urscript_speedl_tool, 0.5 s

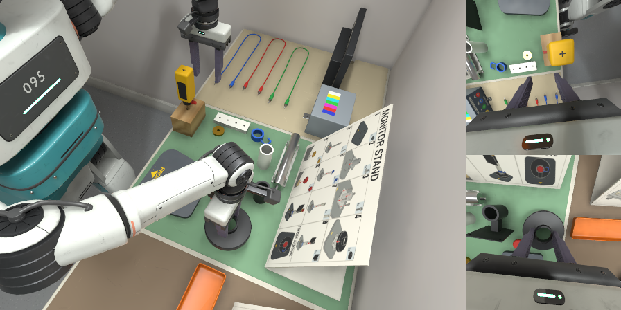R 16 684 276, 0 100 -1, -46 0 -89, 48. L -53 593 710, 0 100 0, -92 0 39, 60. Base. Camera 770, 3 82 57, 100 -4 0

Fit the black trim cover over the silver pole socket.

speedl(in_tool([-0.164, -0.065, -0.089, 0.00, 0.00, -0.09]), a=5) # right
rq_move(179) # right
speedl(in_tool([0.000, 0.000, 0.000, 0.00, 0.00, 0.00]), a=5) # left
rq_move(136) # left
set_base([0.000, 0.000, 0.000])
